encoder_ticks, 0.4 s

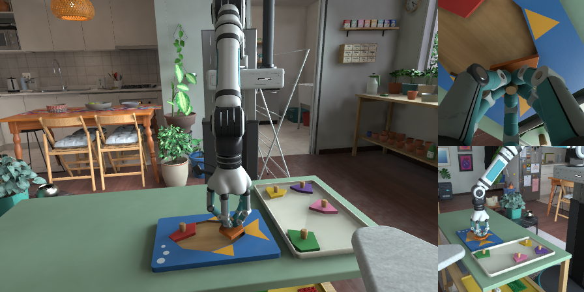R joints 4 73 66 0 41 -95, 703 -48 46, 0 0 -100, -1 100 0, 10, tips 0 -13 145, 12 -4 146, 8 11 145, -8 11 145, -13 -4 145. Torso joints 809. Base. Camera 1299 -79 416, -96 1 -28, 2 100 -3
2098,2884,2795,2051,2513,962,10,0,-13,145,12,-4,146,8,11,145,-8,11,145,-13,-4,145,809,0,0,2048

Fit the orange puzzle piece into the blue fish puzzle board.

2097,2894,2785,2050,2514,959,0,0,-2,139,-3,1,137,-1,-2,136,1,-3,136,3,1,135,809,0,0,2048
